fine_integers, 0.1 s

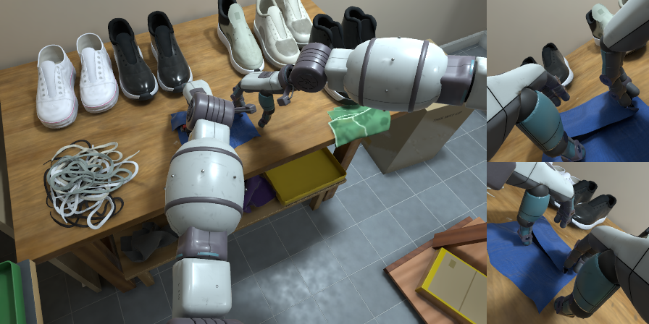R 871 -85 794, 3 13 -99, 90 42 8, 60, tips 21 18 153, 30 98 155, 6 98 155. L 925 42 797, 27 -4 -96, -96 2 -27, 87, tips 22 -4 154, 30 -111 155, 5 -111 155. Base. Camera 310 220 1495, 50 -25 -83, -43 -90 1
87107,-8456,79372,-16588,-26088,-1937,6003,2121,1763,15319,2993,9804,15468,604,9809,15456,92534,4239,79714,-20608,21203,-3226,8667,2179,-404,15384,3002,-11120,15469,548,-11102,15476,0,0,0

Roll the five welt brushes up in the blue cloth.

87115,-8455,79341,-16557,-26101,-1909,6007,2128,1726,15319,2997,9807,15470,609,9848,15450,92623,4610,79389,-20921,21510,-2651,8630,2161,-441,15387,2996,-11089,15439,554,-11108,15471,2,-1,0
